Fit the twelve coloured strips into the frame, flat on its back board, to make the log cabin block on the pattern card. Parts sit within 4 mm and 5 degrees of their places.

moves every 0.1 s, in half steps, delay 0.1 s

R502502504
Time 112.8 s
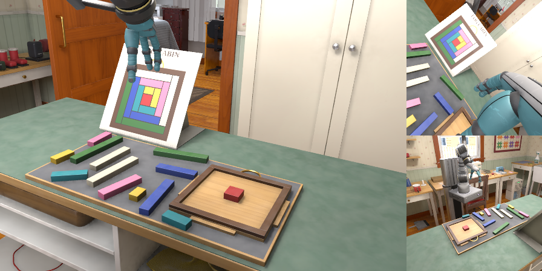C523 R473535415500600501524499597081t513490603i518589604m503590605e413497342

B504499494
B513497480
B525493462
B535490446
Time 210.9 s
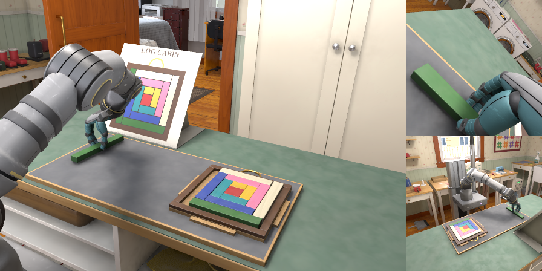C523 R430603480500600500414500551019t513521605i518553606m503553606e453536399

R596450446
R623470430500496500500
R642490418499496499500
R648498415
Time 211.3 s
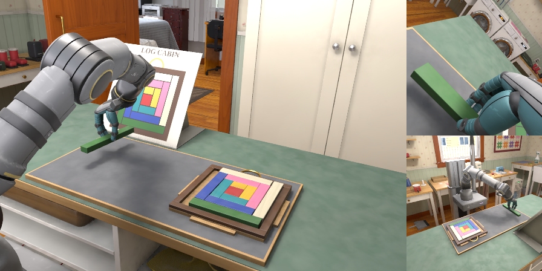C523 R442594473500600500414500551019t513521605i518553606m503553606e456530392

R651502412497496497500
R651500412497496497500
R651500412497496495500
R651500412497496495500
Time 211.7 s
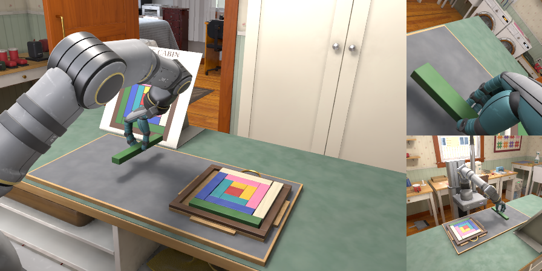C523 R465594458502600499413502549019t513521605i518553606m503553606e463529382

R646502413495496493500
R638502420495496493500
R622504429495496493500
R604508443
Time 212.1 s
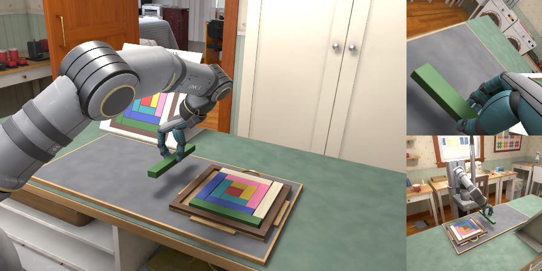C523 R487594443505600498412506547019t513521605i518553606m503553606e468531377

R578516460497498495500
R555522474
R533518490
hold
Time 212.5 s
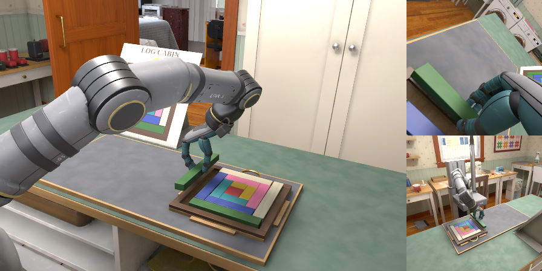C523 R501595435508600496411509546019t513521605i518553606m503553606e472535375

R511504502
hold
hold
R503512505499498501500
R503520505
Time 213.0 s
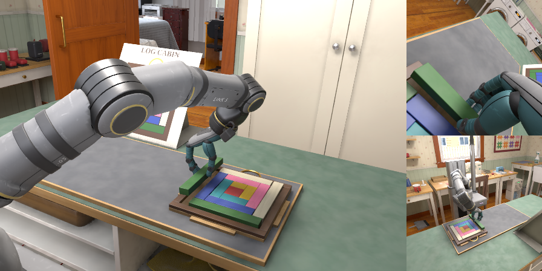C523 R503597434509600496411510545019t513521605i518553606m503553606e473536375

R503524505
R506520505500498500500
R510514504497498497500t502510497
R516510500497500495500
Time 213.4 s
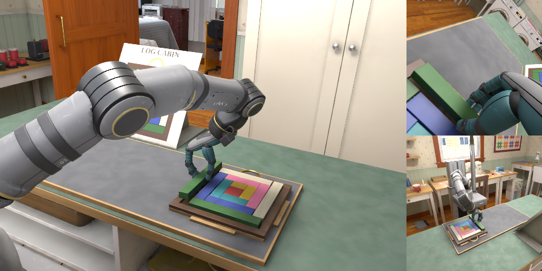C523 R502600433508600495411509545019t513521605i518553606m503553606e473537375

R513508501498500487500
R506508502499500483500
R501506501499500483500
R500504500498500487500
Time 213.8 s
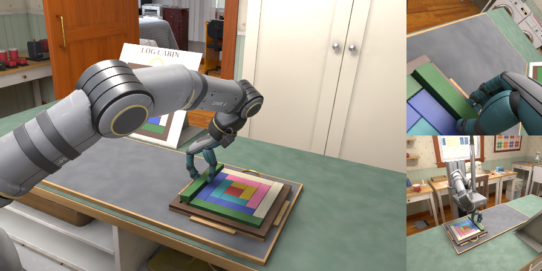C523 R503601433513599494411515544019t514521605i518553606m503553606e472536375

hold
R503502503496500496500
R503506505493500496500
R505508507490500494500
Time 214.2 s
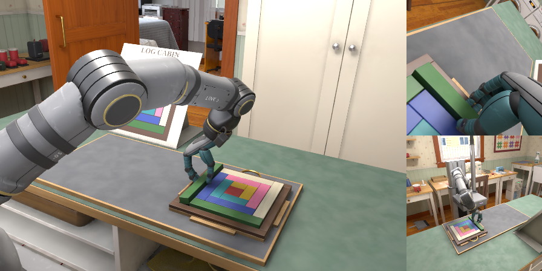C523 R503601433519598493412520544019t513521605i518553606m503553606e471533375

R505506507491500495500
hold
R506504505
hold
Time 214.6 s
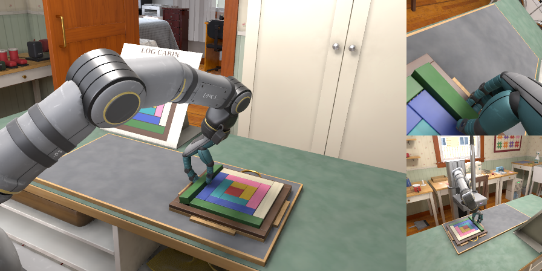C523 R503602433522597488413525543019t513521605i518553606m503553606e470533376

hold
Rt500505499i500497499m500498499
R504502504t500501500i500501500m500500501
Rt500499500m500501500
Rt500499500i500502500m500502500
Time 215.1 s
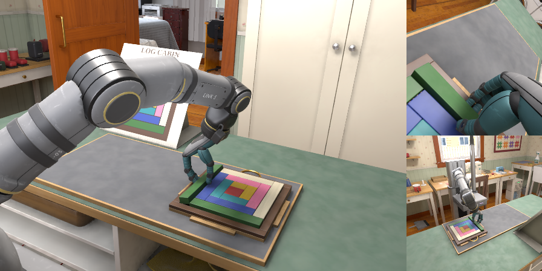C523 R503602433522597488413525543021t513520605i518553606m503553606e470533377

Rt500498500i500502500m500503500
R505500507t500497500i500504500m500504500
R505484507500502500500t500492500i500512500m500512500
R505464507500506503500t500491500i500517499m501516499
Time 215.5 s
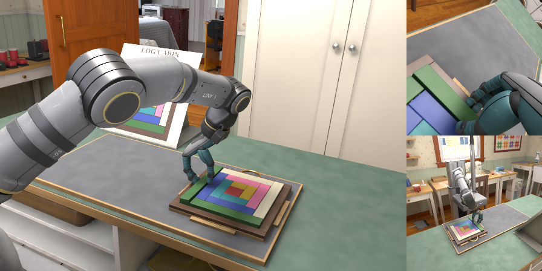C523 R503602433522597488413525543025t513518605i518555606m503556606e470533376

R505434507506526508500t500494500i500513499
R502412507511550515500t500498500i500505500m500505500
R491398513515570519500i500499500m500499500
R477396520518578519500
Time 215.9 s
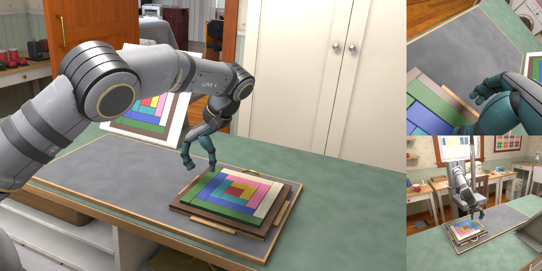C523 R502591433516598488420520557046t513511605i518570605m503570605e468530375

R451414531518582516500
R429438544518584513500
R410466554516584509500
R400486558513584506500
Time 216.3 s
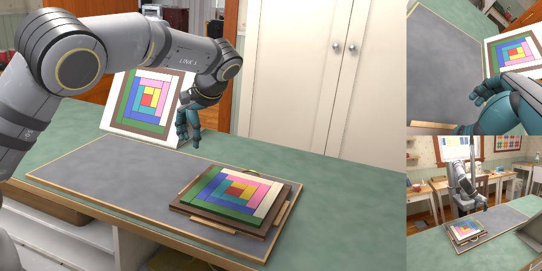C523 R493578438503600494453507588044t513511605i518568605m503567605e459519368

R400498558510582504500
R404502554509578502500
R419504549506568500500
R434502541503554500500
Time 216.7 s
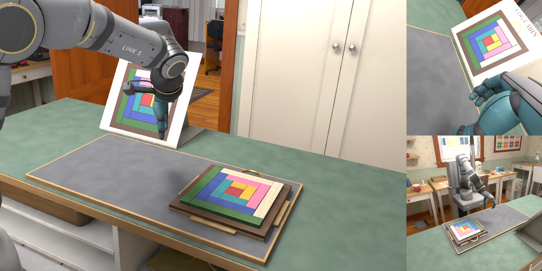C523 R477577446500600499495501600044t513511605i518568605m503567605e442510365

R461502529501534501500
R480500520501518501500
hold
hold
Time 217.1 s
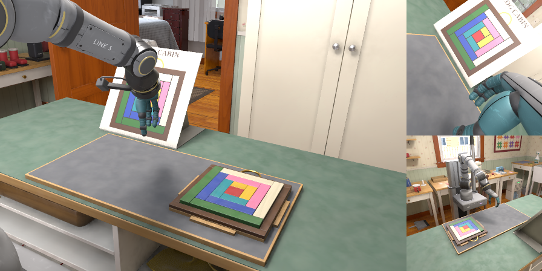C523 R470577450500600501515499599044t513511605i518568605m503567605e434507364

hold
R505502507
hold
hold
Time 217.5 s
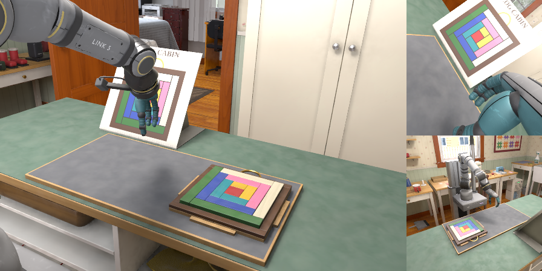C523 R470577450500600501515499599044t513511605i518568605m503567605e434507364

hold
hold
hold
hold
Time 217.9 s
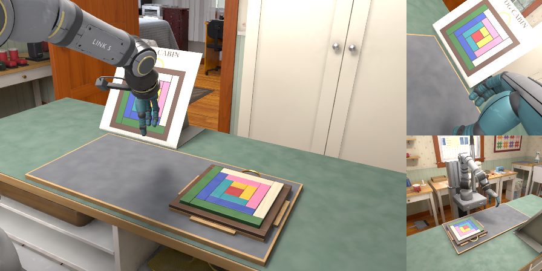C523 R470577450500600501515499599044t513511605i518568605m503567605e434507364

done
